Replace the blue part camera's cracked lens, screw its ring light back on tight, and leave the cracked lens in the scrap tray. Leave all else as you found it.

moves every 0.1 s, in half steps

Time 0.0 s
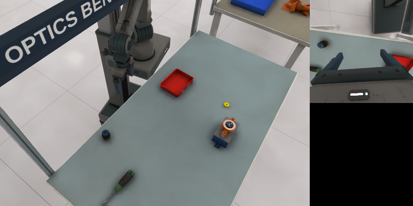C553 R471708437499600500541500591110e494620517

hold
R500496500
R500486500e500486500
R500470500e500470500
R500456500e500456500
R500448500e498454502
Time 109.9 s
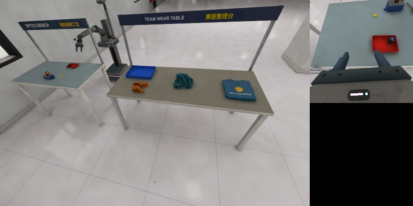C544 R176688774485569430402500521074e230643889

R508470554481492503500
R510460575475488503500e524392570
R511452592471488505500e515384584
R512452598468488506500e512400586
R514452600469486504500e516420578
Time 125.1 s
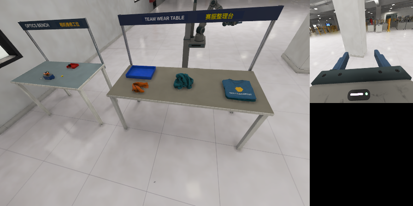C544 R821656821600504508508500400074e724597871

B583500501
B583500500
B582500500
B580500500
B579500501
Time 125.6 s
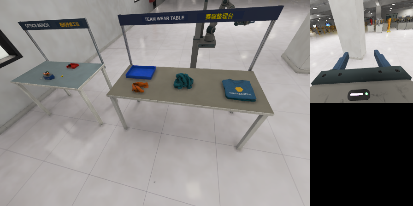C544 R861656811600504508508500400074e763597860

B579500501
B578500501
B576500500
B573500500
B571500500
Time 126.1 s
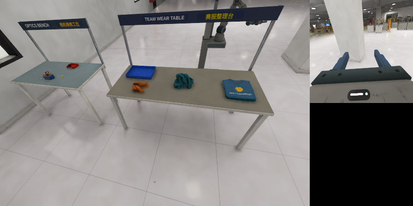C544 R898656801600504508508500400074e801597850

B569500500
B567500500
B564500500
B561500501
B558500501
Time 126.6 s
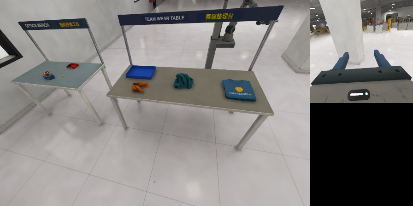C544 R930656792600504508508500400074e833597841

B555500501
B551500500
B547500500
B544500500
B540500500
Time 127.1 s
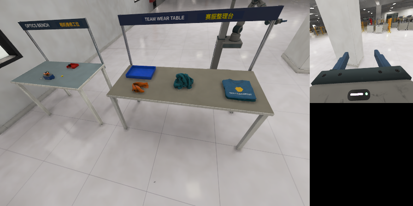C544 R955656786600504509509500400074e857597835

B536500500
B532500500
B528500500
B523500500
B519500500
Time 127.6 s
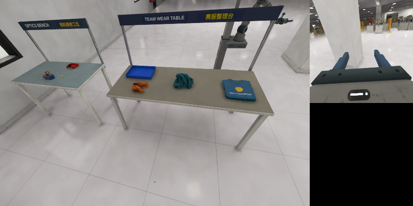C544 R970656782600504509509500400074e872597831

B515500500
B510500500
B505500500
B503500500
B504500498
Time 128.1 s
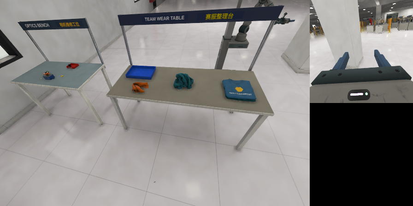C544 R974656780600504509509500400074e877597829

B507500495
B511500491
B516500487
B521500484
B525500481
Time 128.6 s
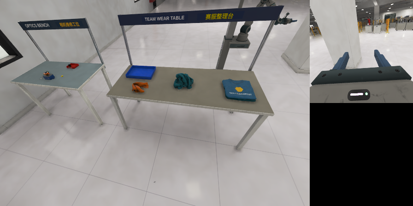C544 R979656774600504505505500400074e883597826

B529500478
R500500498 B533499474
B537499471
B541499469
B544499468
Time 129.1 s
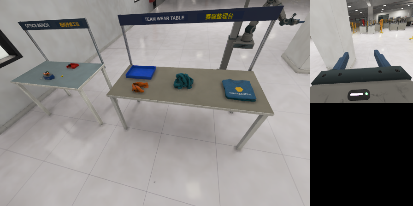C544 R991656755600504497497500400074e900597815

B548499464
B551498461
B555498459
B558498456
R498500498 B562498455
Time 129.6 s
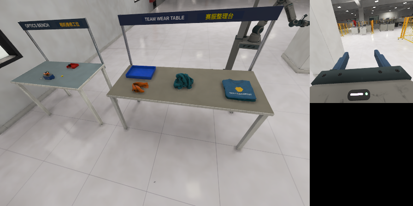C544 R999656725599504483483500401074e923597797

B564497452
B567497450
B569496448
B571496448
B573496446
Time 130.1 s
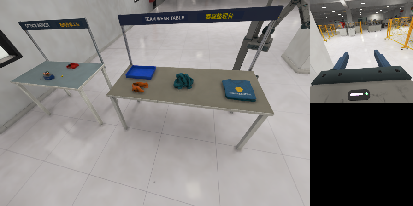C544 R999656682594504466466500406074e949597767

B575496446
B577496444
B579495442
B580495442
B581495441
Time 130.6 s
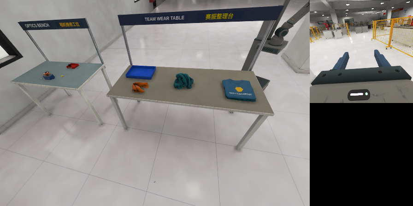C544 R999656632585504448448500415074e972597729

B581495442
B582495441
B582495440
B583495440
B582495440
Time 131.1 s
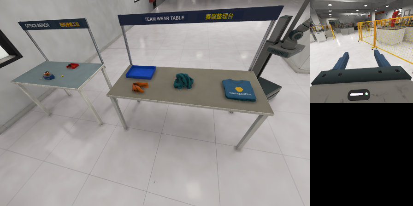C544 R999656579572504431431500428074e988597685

B582495441
B581495441
B581495442
B579495442
B578495444
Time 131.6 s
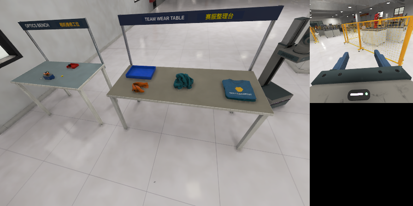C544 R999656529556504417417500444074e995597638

B576495445
B575496447
B573496448
B571496450
B568496451
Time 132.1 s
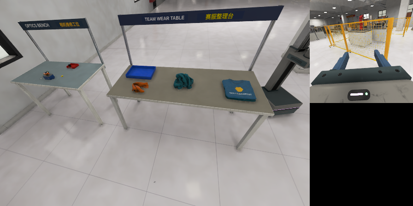C544 R975656487539504408408500461074e991597595

B565497454
B563497457
B560497459
R500500500 B557498461
B554498464
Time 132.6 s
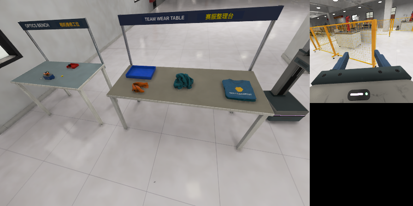C544 R948656456523504403403500477074e982597560

B550498466
B547498467
B543499471
B540499475
B535499477
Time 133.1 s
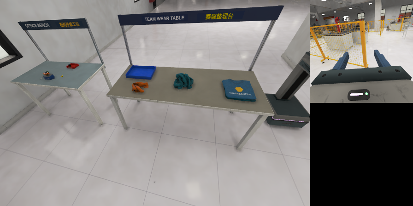C544 R926656436512504401401500488074e972597535

B532499479
B528500483
R504498501 B524500487
B519500489
R502498502 B515500490
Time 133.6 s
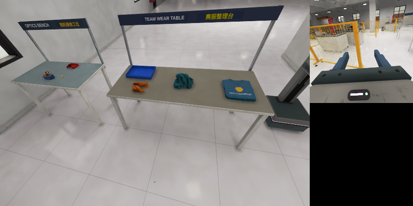C544 R913656425505504400400500495074e965597522

B510500492
B506500494
B503500496
B506500497
B513500498
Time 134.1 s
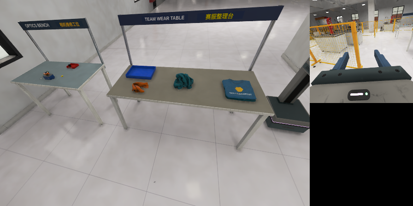C544 R910656423504504400400500496074e963597518

B524500499
B533500501
B542500503
B549501504
B556501504
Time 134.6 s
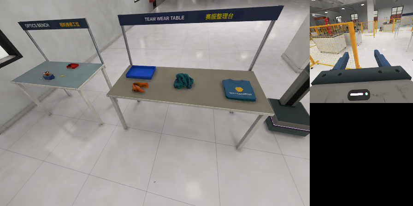C544 R903656407503504400400500497074e957597502

B561501503
B567501500
B571500500
B574500500
B575500500
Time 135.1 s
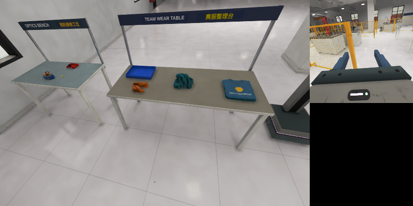C544 R894656374504504400400500496074e947597470

B576501501
B576500500
B575500500
B571500499
B567500501
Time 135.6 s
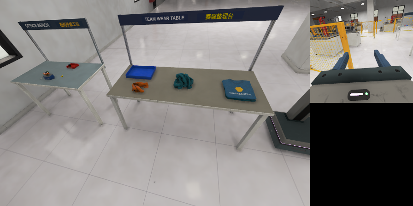C544 R882656338504504400400500496074e936597434

B562500500
B556500500
B549500500
B541500500
B533500500
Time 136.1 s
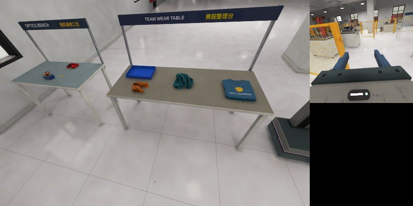C544 R874656313504504400400500496074e927597408

B525500500
B515500500
B507500499
B505500496
B510500491
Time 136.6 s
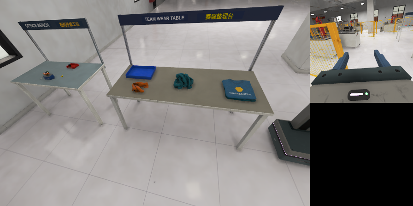C544 R872656306504504400400500496074e925597401

B519500485
B528500479
B536499474
R498502498 B543499469
R496502499 B549499465
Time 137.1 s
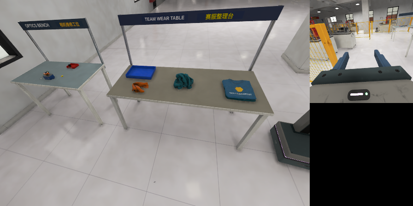C544 R856656296496504400400500504074e916597387

B555498462
B560498456
R498500500 B565497452
B569497451
B573497448
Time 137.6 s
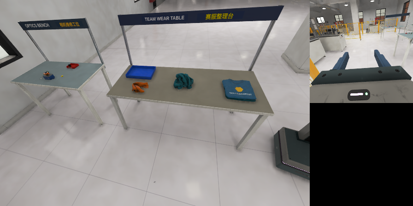C544 R821656279481504402402500519074e894597360

B576496447
B577496445
B578496444
B578496446
B577496445
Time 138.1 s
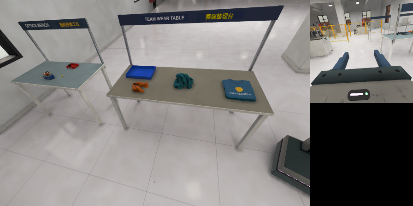C544 R774656265463504407407500537074e861597330

B575496446
B573496449
B570496452
B566497454
B561497458
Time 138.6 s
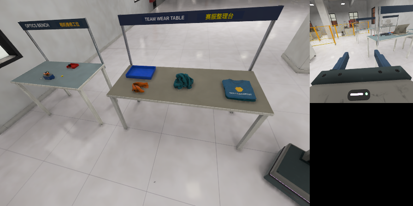C544 R727657261447504415415500553074e825597309

B555498462
B549498466
B542498471
B535499475
B528499481
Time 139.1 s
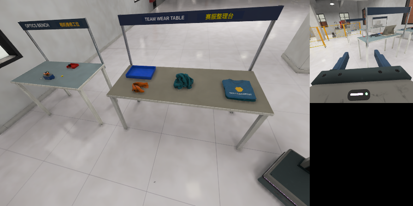C544 R697657263437504422422500563074e800597299

R504498499 B521499488
B512499491
hold
hold
hold
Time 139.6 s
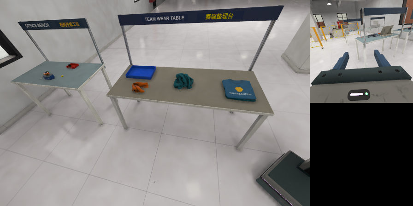C544 R691656263435504424424500565074e794597297

hold
hold
hold
hold
hold
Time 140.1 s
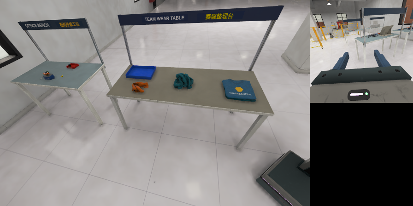C544 R690656263435504424424500565074e794597297

hold
hold
B503500500
B509500500
B517500499
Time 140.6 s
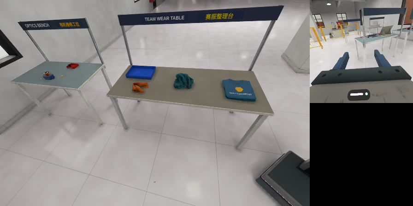C544 R689656263435504424424500565074e793597297

B526500500
B535500502
B543501503
B549501502
B555501500
